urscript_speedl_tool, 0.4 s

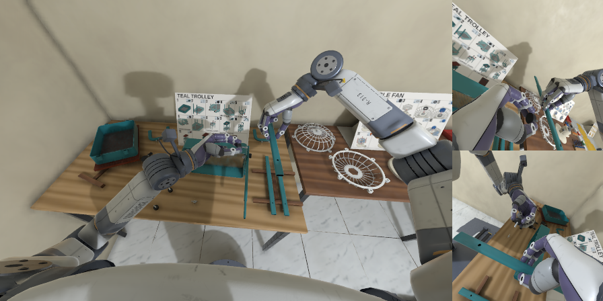R 152 347 368, -2 97 -24, -100 0 7, 16, tips 15 30 124, 24 61 125, 6 62 125, -10 43 56, -22 42 51. L 31 341 311, 99 12 0, 1 -13 -99, 14, tips 15 -30 124, 24 -59 125, 7 -60 126, -10 -43 56, -22 -42 51. Base. Head 5 49. Camera 679, 0 76 65, 100 0 0

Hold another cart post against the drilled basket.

speedl(in_tool([0.000, 0.000, 0.000, 0.00, 0.00, 0.00]), a=5) # right
rq_move(251) # right
set_thumb([0.000, 0.000, 0.000]) # right
set_index([0.000, 0.000, 0.000]) # right
set_middle([0.000, 0.000, 0.000]) # right
set_ring([0.000, 0.000, 0.000]) # right
set_little([0.000, 0.000, 0.000]) # right
speedl(in_tool([0.000, -0.001, 0.001, 0.00, -0.01, 0.00]), a=5) # left
rq_move(255) # left
set_thumb([0.003, -0.002, -0.001]) # left
set_index([0.000, 0.000, 0.000]) # left
set_middle([0.000, 0.000, 0.000]) # left
set_ring([0.000, 0.000, 0.000]) # left
set_little([0.000, 0.000, 0.000]) # left
set_base([0.000, 0.184, 0.000])
set_head([0.00, 0.00])
